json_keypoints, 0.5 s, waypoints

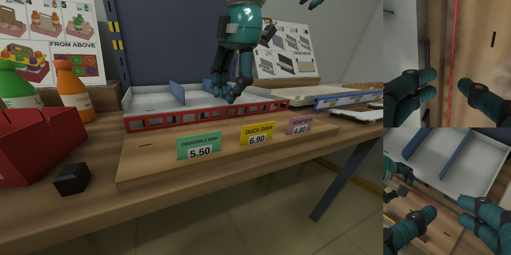R 433 -370 250, 46 32 -83, 57 -82 0, 23, tips 0 -20 145, 12 19 146, -12 20 146. L 441 -199 62, 15 1 -99, -99 -2 -15, 24, tips 0 21 146, 12 -20 146, -12 -20 146. Base. Head -19 26. Camera 183 -29 121, 85 -29 -44, -32 -95 0
{"right": {"points": [378.1, -408.1, 349.1, 421.0, -352.2, 249.6, 445.5, -387.4, 249.6], "thumb": [0.0, -20.4, 144.9], "index": [11.5, 19.5, 146.4], "middle": [-11.5, 19.7, 146.3]}, "left": {"points": [423.0, -200.9, 181.0, 419.4, -199.8, 59.1, 462.6, -199.1, 65.7], "thumb": [0.0, 21.0, 145.6], "index": [11.5, -19.8, 146.4], "middle": [-11.5, -19.9, 146.4]}, "base": [0.0, 0.0, 0.000], "head": [-0.324, 0.456]}

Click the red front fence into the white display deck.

{"right": {"points": [378.4, -408.2, 349.2, 421.1, -352.1, 249.7, 445.9, -387.6, 249.7], "thumb": [0.0, -21.0, 144.8], "index": [11.5, 20.0, 146.4], "middle": [-11.5, 19.8, 146.3]}, "left": {"points": [422.2, -200.9, 150.2, 418.7, -199.9, 28.3, 461.6, -199.2, 34.8], "index": [11.5, -19.8, 146.3], "middle": [-11.5, -19.5, 146.4]}, "base": [0.0, -0.1, 0.000]}
